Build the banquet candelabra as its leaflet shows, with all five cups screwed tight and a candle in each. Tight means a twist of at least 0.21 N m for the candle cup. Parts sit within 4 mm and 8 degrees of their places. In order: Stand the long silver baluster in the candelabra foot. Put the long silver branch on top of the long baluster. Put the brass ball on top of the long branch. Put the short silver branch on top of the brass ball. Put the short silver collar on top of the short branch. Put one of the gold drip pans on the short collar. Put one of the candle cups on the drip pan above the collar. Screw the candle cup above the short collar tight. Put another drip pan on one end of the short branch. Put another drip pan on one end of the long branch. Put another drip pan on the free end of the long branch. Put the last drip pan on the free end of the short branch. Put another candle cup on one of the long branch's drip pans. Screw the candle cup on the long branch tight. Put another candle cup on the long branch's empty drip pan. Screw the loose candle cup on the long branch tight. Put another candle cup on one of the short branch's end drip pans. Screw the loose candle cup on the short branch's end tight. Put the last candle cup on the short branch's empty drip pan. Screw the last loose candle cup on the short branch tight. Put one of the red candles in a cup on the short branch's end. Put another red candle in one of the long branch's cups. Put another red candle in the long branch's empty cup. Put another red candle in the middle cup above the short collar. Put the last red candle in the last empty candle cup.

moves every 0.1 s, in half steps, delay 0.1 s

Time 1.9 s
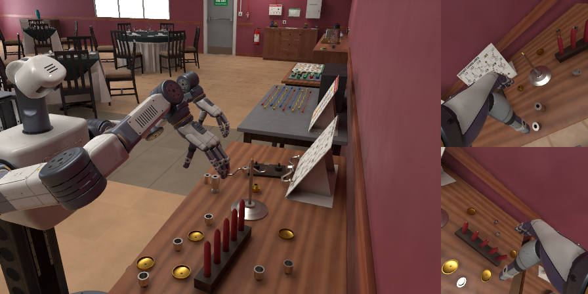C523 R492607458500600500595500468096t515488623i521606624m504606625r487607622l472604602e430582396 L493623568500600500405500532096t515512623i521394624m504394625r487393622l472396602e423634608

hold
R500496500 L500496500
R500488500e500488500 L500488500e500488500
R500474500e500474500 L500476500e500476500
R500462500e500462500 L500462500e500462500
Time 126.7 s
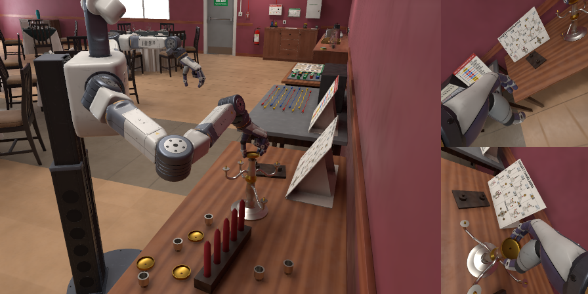C523 R533630534500600500590500544048t515513624i524576625m506576625r490543556l478542551e471597451 L468599675500600500403500524055t515488625i524418625m506418626r490460566l479461559e364553694

R498504496
R499504494
R501504496
R502504497
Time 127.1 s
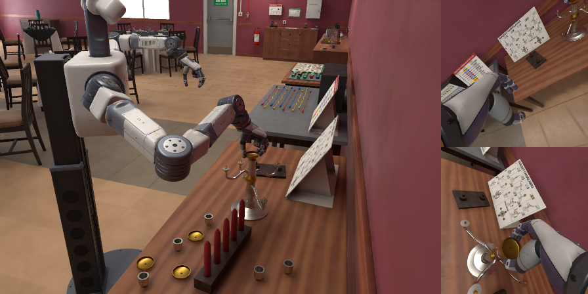C523 R532630534500600500590500544048t515513624i524576626m506576626r490543556l478542551e471597451 L468599675500600500403500524055t515488625i524418625m506418626r490460566l479461559e364553694

R504504498
R504504501
R502506501
R498502503
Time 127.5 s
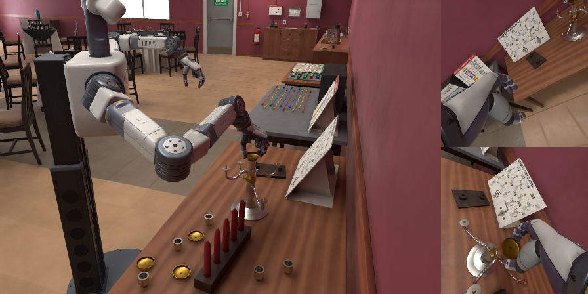C523 R533631534500600500590500544048t515513624i524576626m506576626r490543556l478542551e471597451 L468599675500600500403500524055t515488625i524418625m506418626r490460566l479461559e364553694

R496500502
hold
Rt503515498
hold
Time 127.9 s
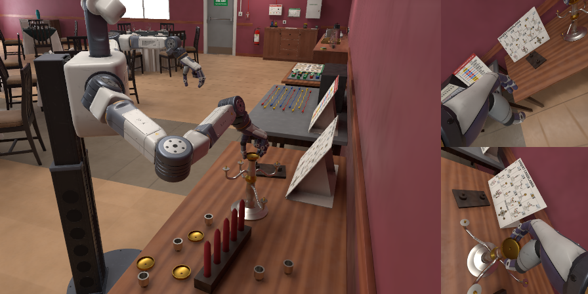C523 R533631534500600500590500544048t514513624i524576626m506576626r490543556l478542551e471597451 L468599675500600500403500524055t515488625i524418625m506418626r490460566l479461559e364553694

hold
R499504502
R499510502
R499510502
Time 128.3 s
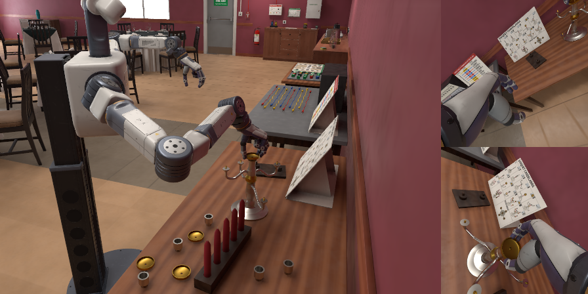C523 R533632534500600500590500544048t515513624i524576626m506576626r490543556l478542551e471597451 L468599675500600500403500524055t515488625i524418625m506418626r490460566l479461559e364553694

R499508502t503512499i499493499m500495499
Rt501504500i500498500m500498500
Rt500499500i500501500m500501500
Rt500497500i500503500m500503500
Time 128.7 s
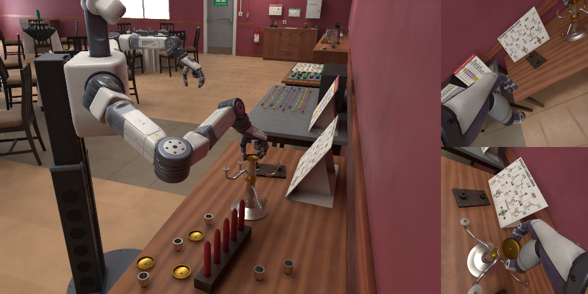C523 R533633534500600500590500544050t514512624i524576626m506577626r490543556l478542551e471598451 L468599675500600500403500524055t515488625i524418625m506418626r490460566l479461559e364553694

Rt500495500i500505500m500505500
Rt501487499i500515499m500516499r500498504l500499504
Rt500491500i500512500m500513499r500499504l500499503
Rt500496500m500508500r500498507l501498506
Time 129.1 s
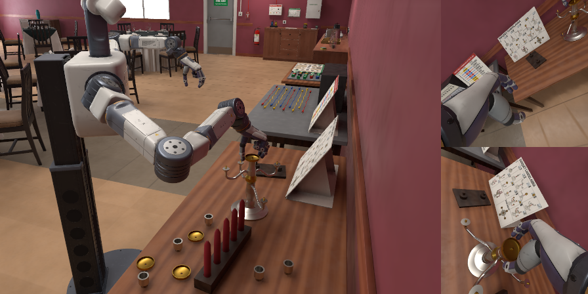C523 R533633534500600500590500544074t515501624i524589625m506590625r490541559l478541553e471598451 L468599675500600500403500524055t515488625i524418625m506418626r490460566l479461559e364553694

Rm500501500l500499502
Ri499500500m500499500r500500503l500500502
Rr500500502l500500502
Rr500500502
hold
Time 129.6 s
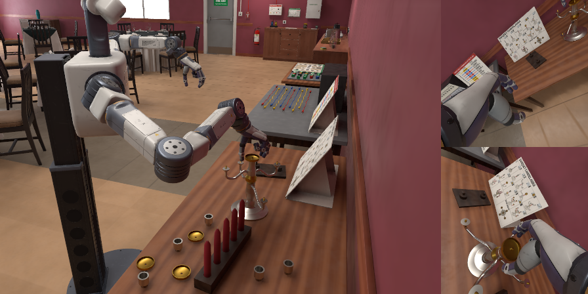C523 R533633534500600500590500544074t514502624i523591626m506591625r490540565l478540558e471598451 L468599675500600500403500524055t515488625i524418625m506418626r490460566l479461559e364553694

Rr500500502l501500502
R500492500r500500501
R500480500
R495464497500498500500
R485454490500496500500
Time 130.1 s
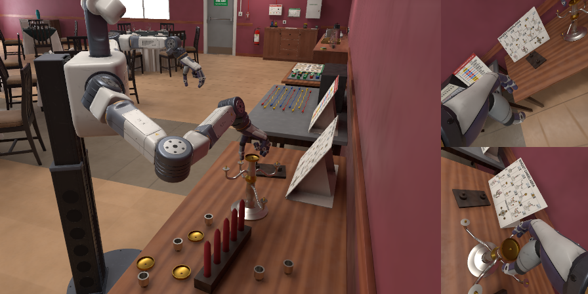C523 R533630534500600500590500544074t514502624i523591626m506591625r490540566l479540559e471596451 L468599675500600500403500524055t515488625i524418625m506418626r490460566l479461559e364553694

R468452479500494500500
R446452466500492500500e467466452
R427462454500488500500t501505500i500496500m500495500e448460437
R414478445500482500500
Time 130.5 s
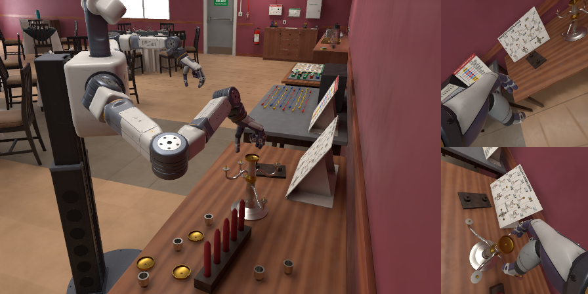C523 R524620528500600500588500548074t515502624i523591626m506591625r490540566l479540559e465590442 L468599675500600500403500524055t515488625i524418625m506418626r490460566l479461559e364553694

R409504445499478502500t500505500i500496500m500495500
R414530445501476503500t500505500i500496500m500496500
R424558452501472503500t500502500i501500500m500499500
R436580460502470501500t500507500i500497500m500497500r500500499l500500499
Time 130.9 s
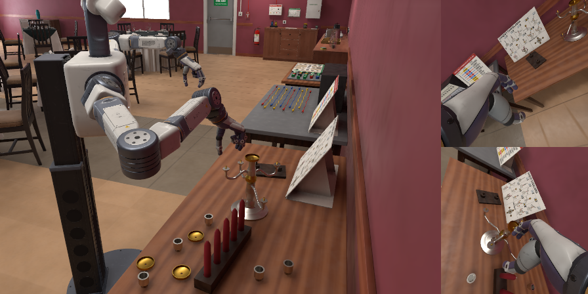C523 R506623517500600500579500562061t515509624i523585626m506584625r490540566l479540559e446582428 L468599675500600500403500524055t515488625i524418625m506418626r490460566l479461559e364553694

R449594469500470500500t500502500i500499500m500499500r500499500l500499500
R460602473500470500500t500507500i500496500m500496500r500500498l500500499
R470608480500472500500t500498500i500499500m500499500r500500501l500500501
R478610486502476501500t500498500m500501500
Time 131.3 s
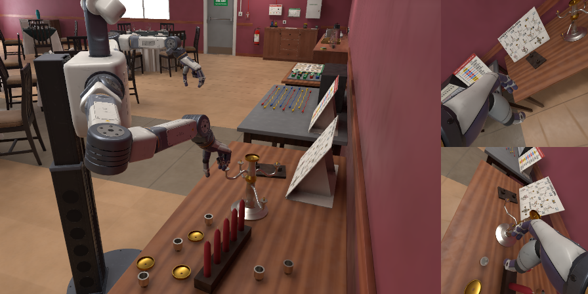C523 R496642511500600500563500577054t515514624i524583626m506582625r490540565l479539559e437578424 L468599675500600500403500524055t515488625i524418625m506418626r490460566l479461559e364553694

R485610490500480500500m500501500r500500501
R488608492500482500500m500501500
R493600496500486500500
R497586498500490500500
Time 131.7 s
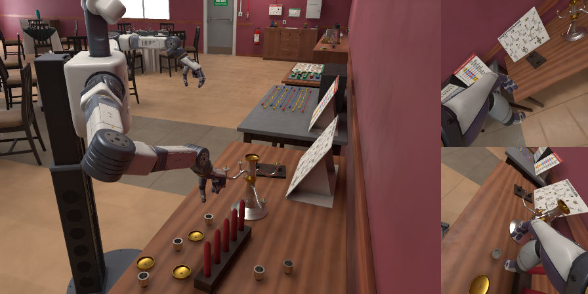C523 R493665509500600500551500586057t515511624i524583626m506583625r490540566l479539560e439586426 L468599675500600500403500524055t515488625i524418625m506418626r490460566l479461559e364553694

R498564499
R498546499500498500500
R500528500
hold
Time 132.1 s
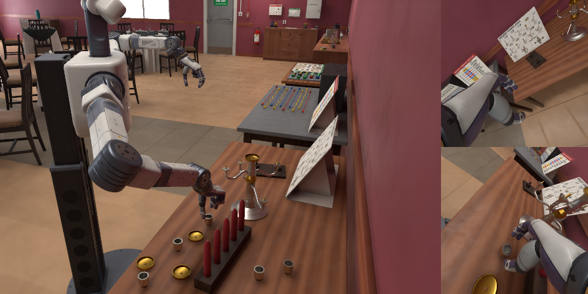C523 R493678508500600500548500588057t515511624i524583626m506583625r490540566l479539560e440592428 L468599675500600500403500524055t515488625i524418625m506418626r490460566l479461559e364553694

hold
hold
R500500500
R500502500
R500512500
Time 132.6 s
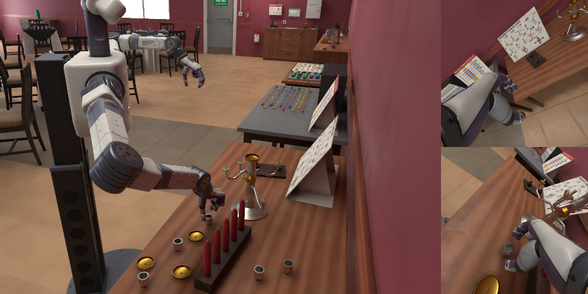C523 R493679509500600500548500588057t515511624i524583626m506583625r490540566l479539560e441592428 L468599675500600500403500524055t515488625i524418625m506418626r490460566l479461559e364553694

R499522497
R499526497
R500522500e508506506
R501512503
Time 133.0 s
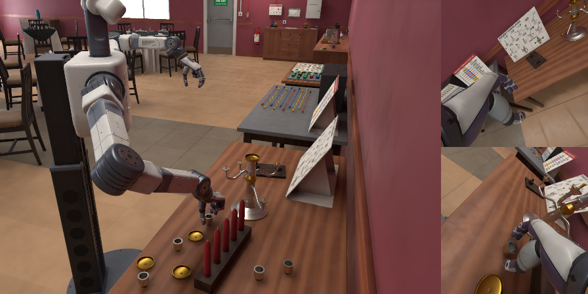C523 R492684508500600500548500588057t515511624i524583626m506583625r490540566l479539560e441594429 L468599675500600500403500524055t515488625i524418625m506418626r490460566l479461559e364553694

R502504501
hold
Rt500505500i500495500m500495500
hold
Rt500505500i500495500m500495500
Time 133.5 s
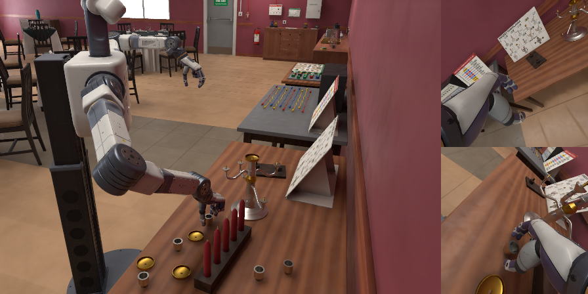C523 R493684509500600500548500588053t515513624i524581626m506581625r490540566l479539560e442594429 L468599675500600500403500524055t515488625i524418625m506418626r490460566l479461559e364553694

R500502500t500504500i500495500m500495500
Rt500504500i500495500m500495500
Rt500504500i500495500m500495500
Rt500504500i500494500m500495500
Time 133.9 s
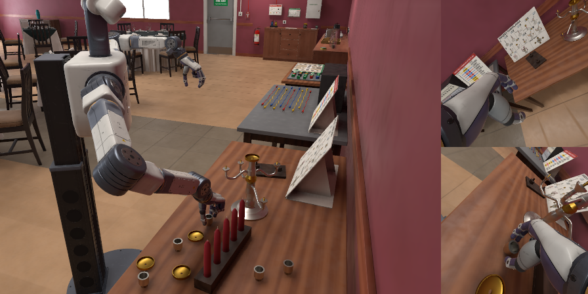C523 R493684509500600500548500588041t515518624i524574626m506574625r490540566l479539560e442594429 L468599675500600500403500524055t515488625i524418625m506418626r490460566l479461559e364553694

Rt500504500i500494500m500495500
Rt500504500i500494500m500495500
Rt500504500i500494500m500495500
Rt500504500i500494500m500495500
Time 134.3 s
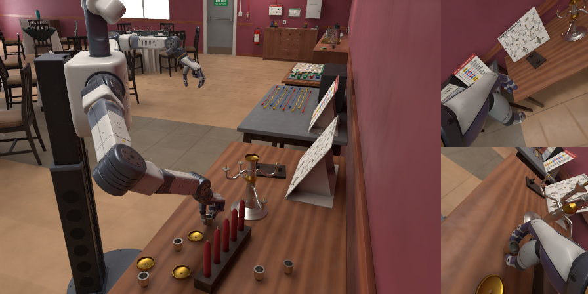C523 R493684509500600500548500588030t515523624i524567626m506568625r490540566l479539560e442594429 L468599675500600500403500524055t515488625i524418625m506418626r490460566l479461559e364553694

Rt500504500i500494500m500495500
Rt499500500i500499500m500495500
Rt500502500i500497499m500499500
Rt501509498i499494498m500497498r500500499l500500499
